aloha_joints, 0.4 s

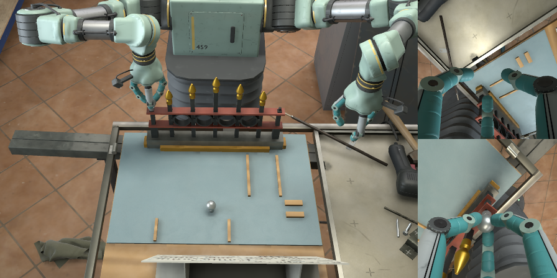R joints 116 46 -89 133 -102 112 40, 341 -180 219, 4 1 -100, -98 -20 -4, 17, tips 0 -17 145, 11 7 144, -16 10 145. L joints 134 54 -118 93 -106 120 -8, 467 360 275, 0 0 -100, 100 -4 0, 46, tips 0 31 147, 27 -15 147, -27 -15 146. Torso joints 386. Base. Camera 1276 20 1186, -64 -2 -77, -4 100 0
[2.334, 0.937, -2.058, 1.629, -1.852, 2.099, -0.148, 0.32, 0.000, 0.031, 0.147, 0.027, -0.015, 0.147, -0.027, -0.015, 0.146, 2.026, 0.799, -1.548, 2.316, -1.781, 1.956, 0.692, 0.12, 0.000, -0.017, 0.145, 0.011, 0.007, 0.144, -0.016, 0.010, 0.145, 0.386, 0.000, 0.000, 0.000]

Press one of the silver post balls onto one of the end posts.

[2.332, 0.935, -2.058, 1.626, -1.852, 2.098, -0.149, 0.32, 0.000, 0.031, 0.147, 0.027, -0.015, 0.147, -0.027, -0.015, 0.146, 2.020, 0.798, -1.550, 2.319, -1.786, 1.952, 0.695, 0.16, 0.000, -0.022, 0.146, 0.015, 0.009, 0.145, -0.019, 0.013, 0.146, 0.386, 0.000, 0.000, 0.000]
